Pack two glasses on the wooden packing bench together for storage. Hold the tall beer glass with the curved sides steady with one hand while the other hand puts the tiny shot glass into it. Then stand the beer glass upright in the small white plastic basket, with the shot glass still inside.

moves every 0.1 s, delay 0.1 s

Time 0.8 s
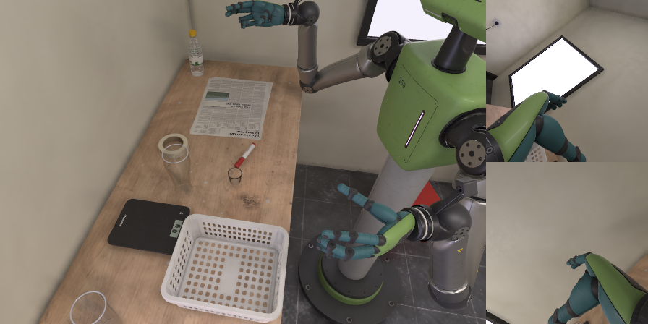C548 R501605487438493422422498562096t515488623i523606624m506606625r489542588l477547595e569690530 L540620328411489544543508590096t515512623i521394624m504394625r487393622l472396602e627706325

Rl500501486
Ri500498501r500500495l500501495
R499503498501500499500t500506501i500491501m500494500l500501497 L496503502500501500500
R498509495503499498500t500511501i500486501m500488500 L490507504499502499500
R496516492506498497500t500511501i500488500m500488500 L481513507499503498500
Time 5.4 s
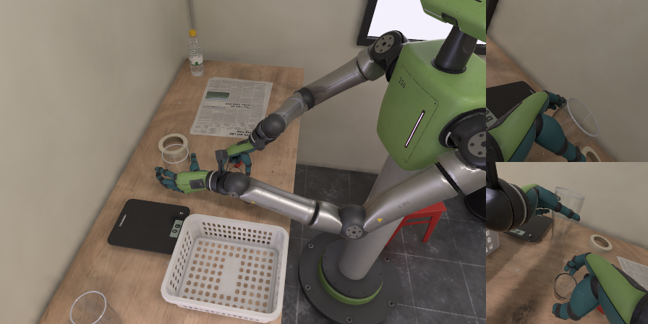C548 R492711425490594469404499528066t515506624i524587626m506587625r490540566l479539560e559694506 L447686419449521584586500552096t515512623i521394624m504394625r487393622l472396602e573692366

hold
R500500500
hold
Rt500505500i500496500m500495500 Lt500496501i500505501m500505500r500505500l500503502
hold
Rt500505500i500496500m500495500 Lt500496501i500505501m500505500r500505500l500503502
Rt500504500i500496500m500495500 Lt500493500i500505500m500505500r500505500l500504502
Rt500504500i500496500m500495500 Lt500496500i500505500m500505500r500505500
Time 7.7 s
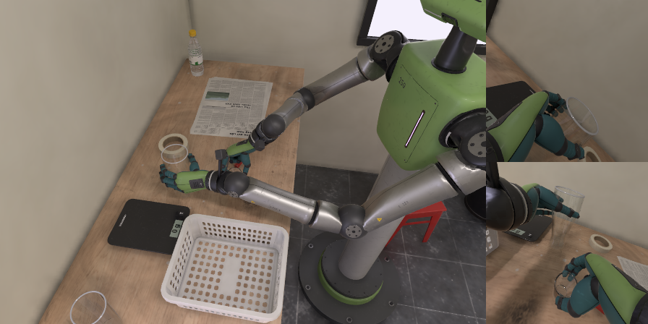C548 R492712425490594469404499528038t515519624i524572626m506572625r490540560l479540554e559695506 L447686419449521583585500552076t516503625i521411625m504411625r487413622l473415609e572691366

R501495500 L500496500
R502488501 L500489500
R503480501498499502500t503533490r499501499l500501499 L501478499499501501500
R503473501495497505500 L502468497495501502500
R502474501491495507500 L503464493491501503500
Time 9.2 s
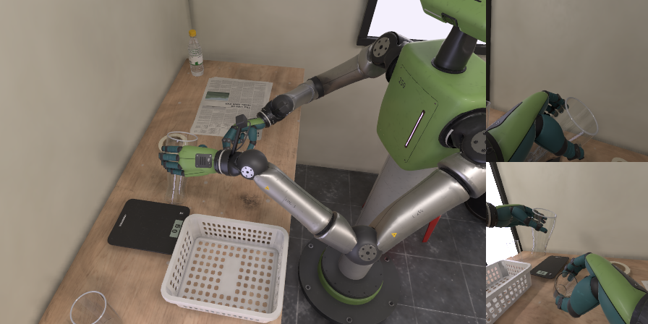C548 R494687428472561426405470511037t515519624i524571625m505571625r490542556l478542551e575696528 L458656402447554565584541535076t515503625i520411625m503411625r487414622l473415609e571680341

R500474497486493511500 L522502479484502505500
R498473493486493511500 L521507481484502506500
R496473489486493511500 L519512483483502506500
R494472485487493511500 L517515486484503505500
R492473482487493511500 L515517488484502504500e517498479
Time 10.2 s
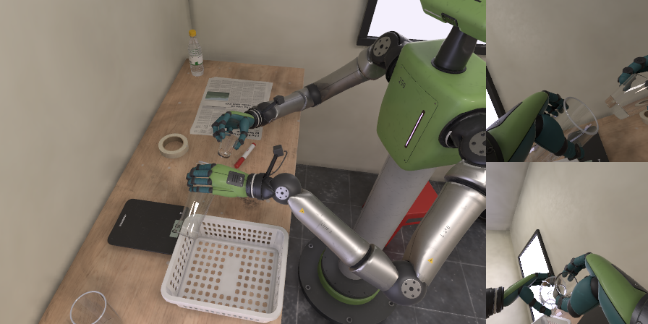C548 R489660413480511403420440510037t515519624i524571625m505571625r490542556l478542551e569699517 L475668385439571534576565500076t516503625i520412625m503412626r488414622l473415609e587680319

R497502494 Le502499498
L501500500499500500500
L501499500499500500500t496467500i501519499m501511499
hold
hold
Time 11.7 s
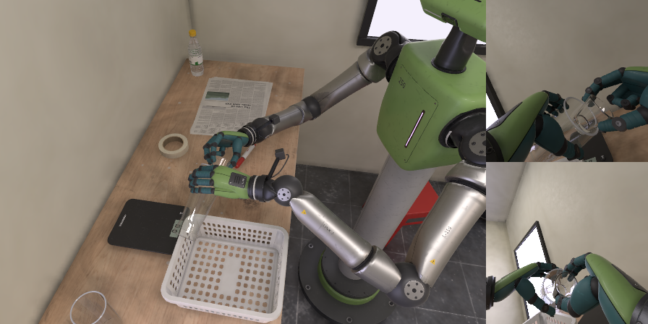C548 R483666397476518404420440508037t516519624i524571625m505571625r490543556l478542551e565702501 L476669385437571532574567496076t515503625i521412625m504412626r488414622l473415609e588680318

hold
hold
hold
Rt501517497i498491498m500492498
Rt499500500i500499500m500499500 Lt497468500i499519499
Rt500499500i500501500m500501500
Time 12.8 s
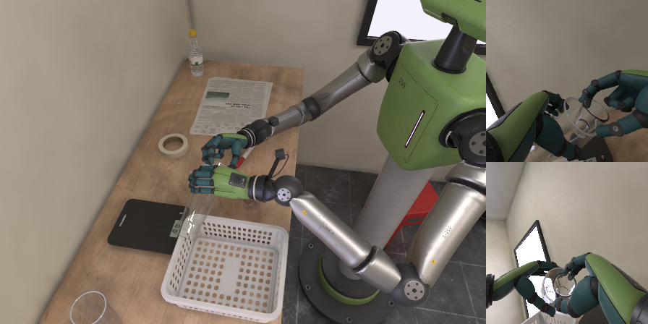C548 R482667396476518405420440508045t516515625i524576626m505575625r490543556l478542551e565702500 L476669384437571532574567496076t515504625i521412626m504412626r488414622l473415609e588680318

Rt499494500r500498506l501498506 Lt498467500m500510498
Rl500499504
hold
Rr500500502l500500502
R502498504i499500500r500500502
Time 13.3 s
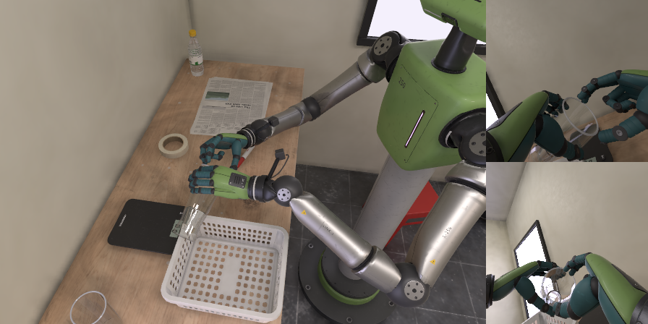C548 R482667396476518405420440508062t515508625i524585626m506585625r490540563l478540557e565702500 L476669384437571532574567496076t515504625i521412625m504412626r488415622l473415609e588680318

R505494510r500500502l500500502
R508491520499500500500r500500502 L501498499500500500500
R512489529498499500500 L502497495501500500500
R514489534497498500500l501499501 L503495490502499499500
R513490535495498501500 L504494486504499498500
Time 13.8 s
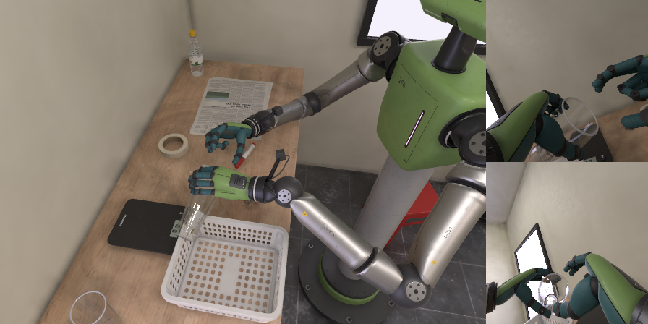C548 R487662406477516404420441509062t515508625i523585626m506585625r490540566l478540559e567701508 L476668383438571533575566498076t515504625i521412625m504412626r488415622l473415609e588679318

R510493530495497501500 L505493480506499498500
R507495523496497501500 L506492474508499497500
R504497514 L507489468510498497500
R502499506 L509487463511498496500
R501499501499500501500 L511487460513498495500e522482476
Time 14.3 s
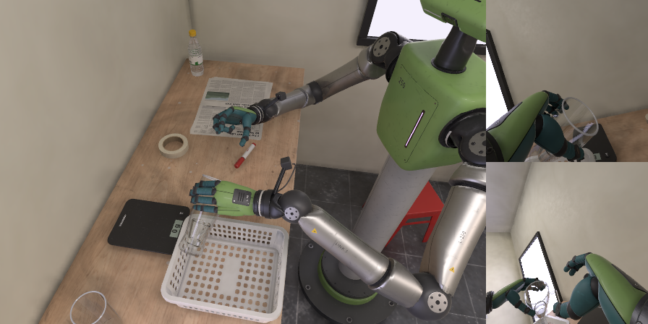C548 R491659418480510403421440510062t515508625i523585626m506585625r490540566l479539560e572698522 L479664370441569542579561510076t515504625i521412626m504412626r488415622l473415609e594676311

L512485456515497495500e524480475
R500500499500500500500 L512485457516497495500
L512486463516498494500
L511488470517498494500
L509489478517497494500
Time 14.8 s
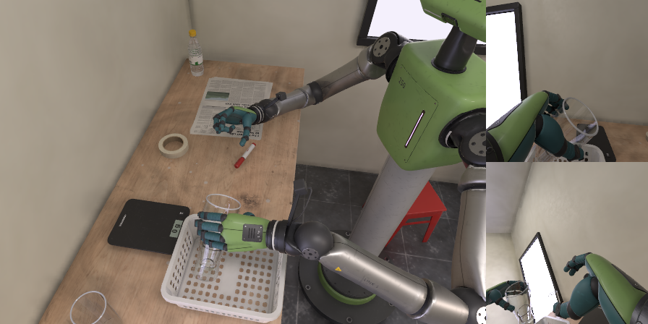C548 R491659418480509402421440510062t515508625i523585626m506585625r490540566l479539560e572698522 L485657349446560559584546529076t515504625i521412626m504412626r488415622l473415609e606667299

L507493487517497493500
R500500501 L505495495517497493500
L502497500517497494500t500467500m501510498r500505499
L500498504517497494500
L499498502516498494500
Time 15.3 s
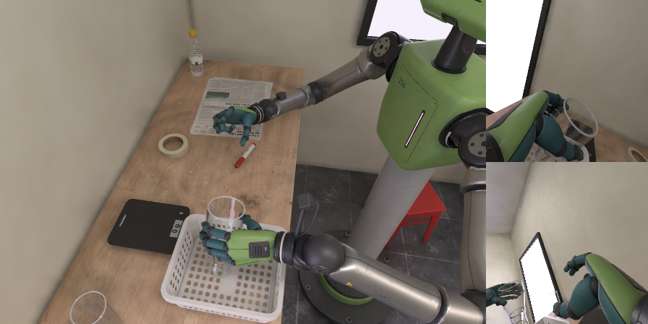C548 R491659418480509402421440510062t515508625i523585626m506585625r490540566l479539560e572698522 L488654345449544574586522546076t514503625i521412626m504412626r488414621l473415609e611666297

L499497499514498495500
L499496494511498496500t502468500r500506500
L500496492508499497500
L501497492505499498500
L501498496
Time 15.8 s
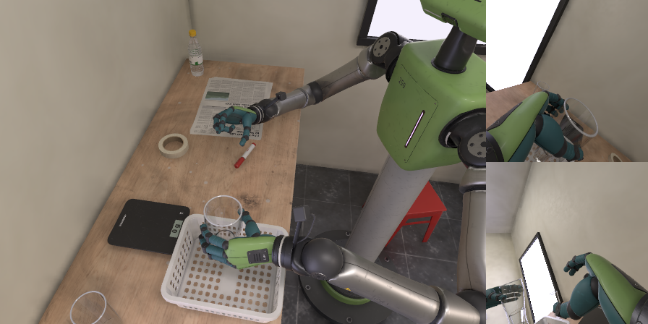C548 R491659418480509402421440510062t515508625i523585626m506585625r490540566l479539560e572698522 L487652343450532581586504551076t514503625i521412626m504412625r487414621l473415609e610668298

hold
hold
L500499500
L500500499501500500500t503468500
L499507498502500500500
L499516497502500499500
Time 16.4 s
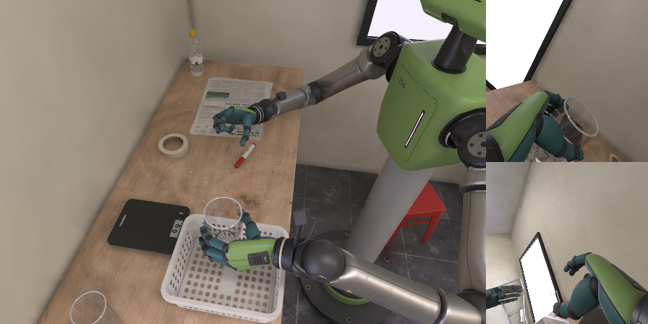C548 R491659418480509402421440510062t515508625i523585626m506585625r490540566l479539560e572698522 L487652343450530581586503552076t515503625i521412626m504412625r487414621l473415609e611668298

L499527497502500499500
L499533497502500499500e507509502
L500535498e507509502
L500532499e506510503
L500531500e504510504
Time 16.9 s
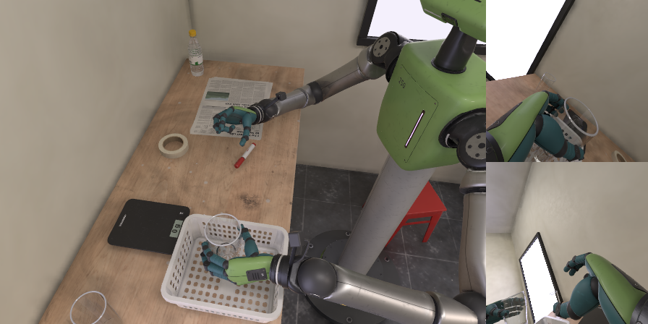C548 R491659418480509402421440510062t515508625i523585626m506585625r490540566l479539560e572698522 L487668341450529582586500552076t515503625i521412626m504412625r487415621l473415609e614672299

L500527500e503509504
L500523500e503508504
L500521500
L500515500
L501514500
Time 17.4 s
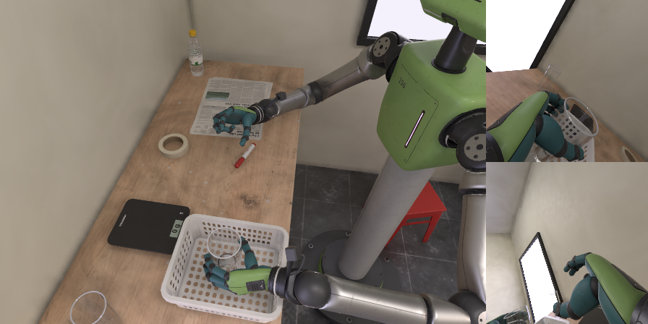C548 R491659418480509402421440510062t515508625i523585626m506585625r490540566l479539560e572698522 L487681341450529582586500552076t515503625i521412626m504412625r487415621l473415609e615677301

L500510500
L500506500
L500503500
hold
hold
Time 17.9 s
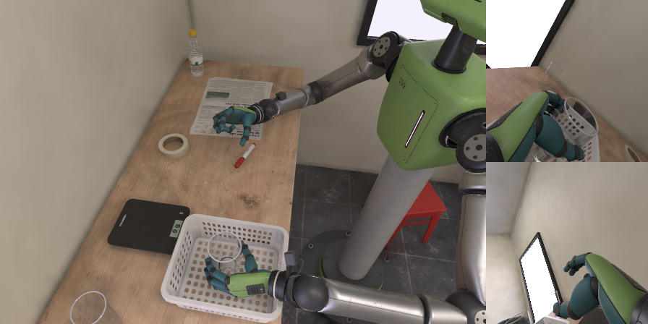C548 R491659418480509402421440510062t515508625i523585626m506585625r490540566l479539560e572698522 L487686341450528582585500552076t515503625i521412626m504412625r487414621l473415609e616679302

hold
L501501500
L501502500
L500503500
L500504500
hold
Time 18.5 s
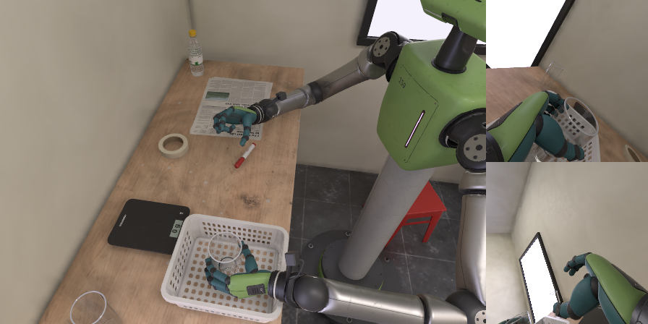C548 R491659418480509402421440510062t515508625i523585626m506585625r490540566l479539560e572698522 L487686341450528582585500552076t516503625i521412626m504412625r487415621l473415609e616679303

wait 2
Lt500484502i499509500m500505500r500503500
L500502500t499500500i500501500m500501500r500500501
Lt500501500i500499500m500499500r500499500l500499500
Lt500501500i500498500m500498500r500498500l500498500
Lt500501500i500498500m500497500r500497500l500498500
Lt500501500i500497500m500497500r500497500l501499500
Lt499505499i500488500m500488500r500488500l500489497
Lt499505499m500485500r500482500l499484494
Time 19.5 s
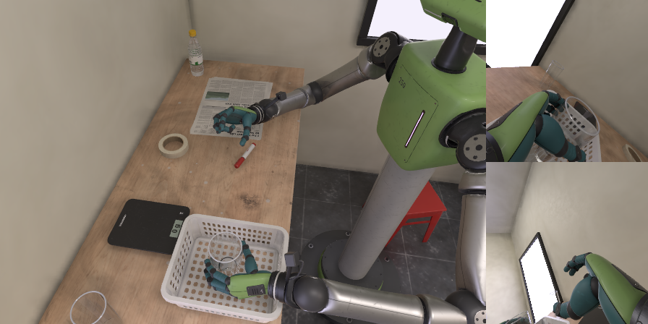C548 R491659418480509402421440510062t515508625i523585626m506585625r490540566l479539560e572698522 L487687341450529582585500552084t517508624i521409626m505408626r487411622l473413609e616680303

Lt499503499l499486494
L500499499i500496499
L503498496
L506496491
L510494485
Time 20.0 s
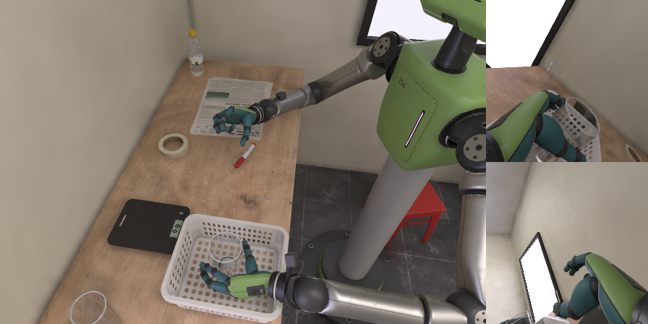C548 R491659418480509402421440510062t515508625i523585626m506585625r490540566l479539560e572698522 L487686341450529582585500552096t516512623i522396625m504394626r487394622l472396603e616679302

L513492479
L516487474
L518481472
L517477473
L514477477501501500500
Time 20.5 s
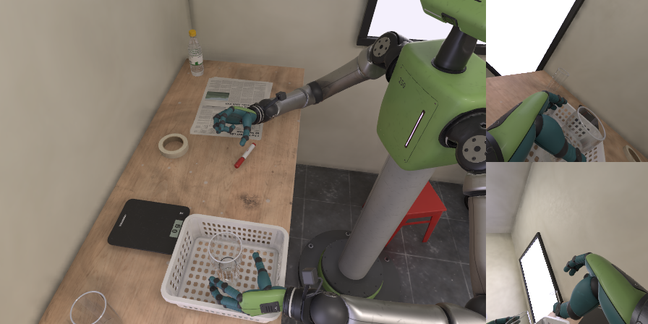C548 R491659418480509402421440510062t515508625i523585626m506585625r490540566l479539560e572698522 L495680329450529582585500552096t516512623i522396625m504394626r487394622l472396603e624675298

L511481482
L508486487
L504492494
hold
hold
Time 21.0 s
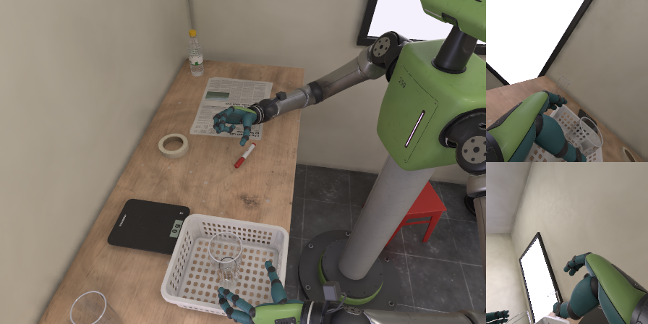C548 R491659418480509402421440510062t515508625i523585626m506585625r490540566l479539560e572698522 L500672320451528582586499552096t516512623i522396625m504394626r487394622l472396603e629670295

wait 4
L500500499
hold
L500500500
hold
hold
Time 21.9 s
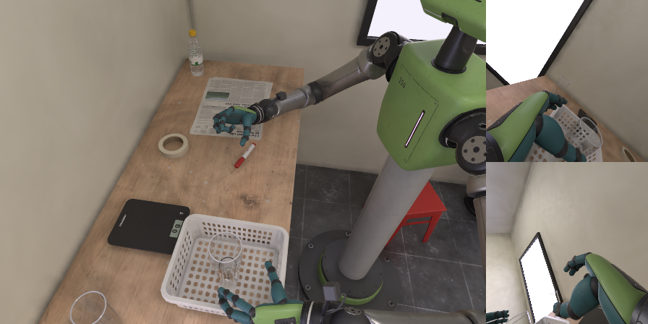C548 R491659418480509402421440510062t515508625i523585626m506585625r490540566l479539560e572698522 L500672320451528582586499551096t516512623i522396625m504394626r487394622l472396603e629671295

hold
hold
hold
hold
hold
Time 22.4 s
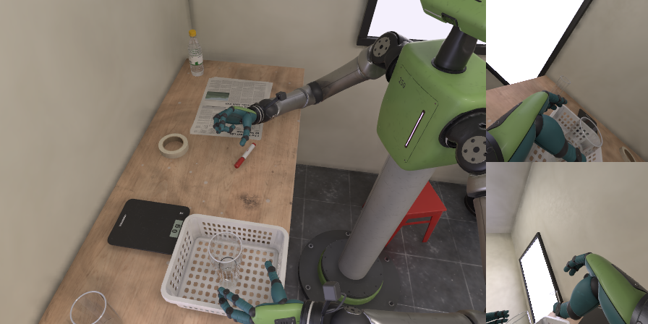C548 R491659418480509402421440510062t515508625i523585626m506585625r490540566l479539560e572698522 L500672320451528582586499551096t516512623i522396625m504394626r487394622l472396603e629671295

done
